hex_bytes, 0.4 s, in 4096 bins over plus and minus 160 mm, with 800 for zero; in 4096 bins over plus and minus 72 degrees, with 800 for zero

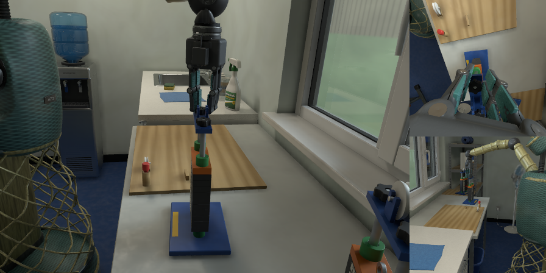R 6 181 712, 0 100 0, 95 0 -32, 28. Base. Camera 494, 1 35 94, 100 -4 0

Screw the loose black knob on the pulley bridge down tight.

7EA866800802800AACCAE800800800
